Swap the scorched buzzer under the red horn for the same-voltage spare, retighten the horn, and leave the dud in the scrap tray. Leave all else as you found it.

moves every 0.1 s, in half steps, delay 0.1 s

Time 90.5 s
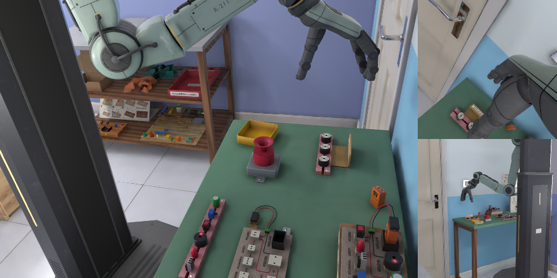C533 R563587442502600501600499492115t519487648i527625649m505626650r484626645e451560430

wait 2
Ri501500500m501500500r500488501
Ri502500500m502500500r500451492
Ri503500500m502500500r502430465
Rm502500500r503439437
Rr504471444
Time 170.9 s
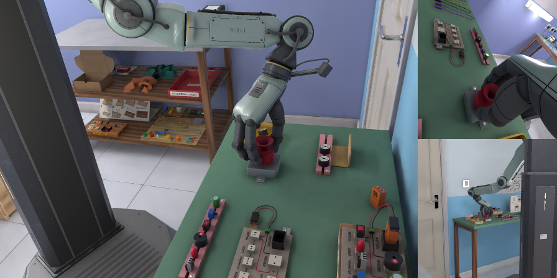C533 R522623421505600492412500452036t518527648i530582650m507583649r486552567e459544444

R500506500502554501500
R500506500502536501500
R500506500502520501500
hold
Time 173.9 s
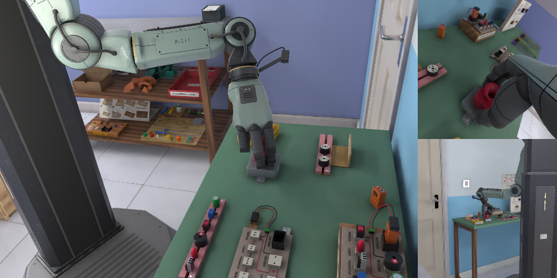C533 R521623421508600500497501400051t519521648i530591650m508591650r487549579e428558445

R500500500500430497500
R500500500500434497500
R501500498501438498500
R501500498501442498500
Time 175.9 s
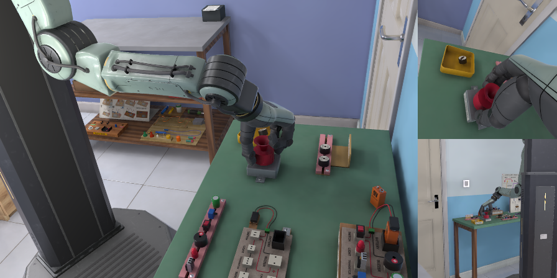C533 R522623421495600507576499565051t519521648i530591650m508591650r487549579e425558432

R502500501499426502500
R502498501499426502500
R500498500500426503500
R500500500500428503500
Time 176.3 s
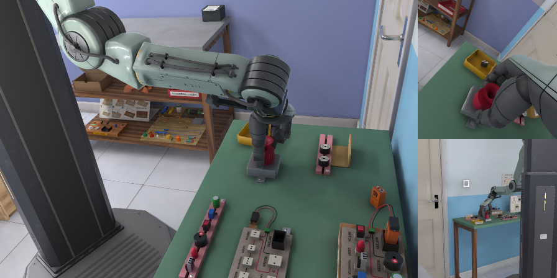C533 R522623421492600503530500595051t519521648i530591650m508591650r487549579e443551424

R500500500499440502500
R499498502499458502500
R499498502500476500500
R500500500500490500500
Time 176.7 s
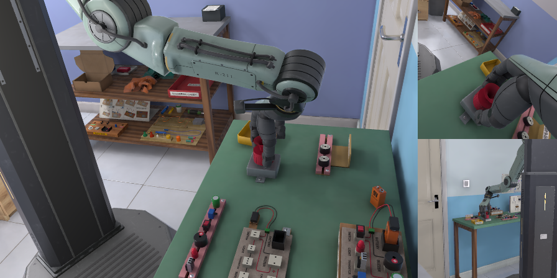C533 R522623421491600499493500600051t519521648i530591650m508591650r487549579e457543421

hold
hold
Rt500501500i500498500m500499500
Rt500504500i500494500m500495500
hold
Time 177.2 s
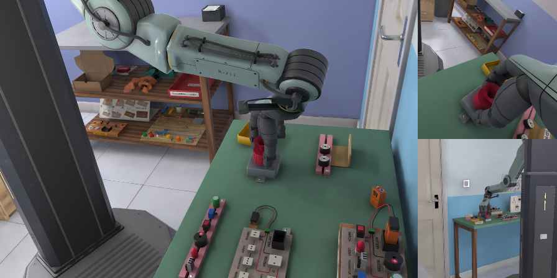C533 R522623421491600499488500599051t519521648i530591650m508591650r487549579e459542421

Rt500504500i500494500m500495500
Rt500504500i500494500m500495500
Ri500499499m500495500
Rt500504499i500496499m500498499
Rt502520496i499489497m499491497r500500498
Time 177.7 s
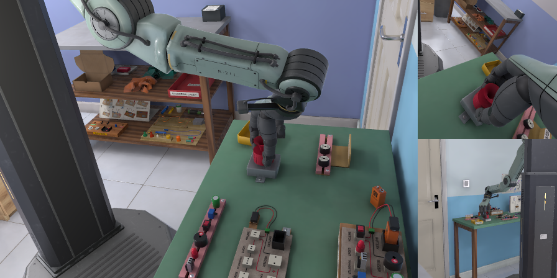C533 R522623421491600499488500599041t519525649i531585650m508585650r487549579e458542421

Rt503529492i498484496m499487495r500500496
Rt503532491i498483496m499485495
Rt502527493i498485496m500488496r500500497
R500498500500510500500r500500497
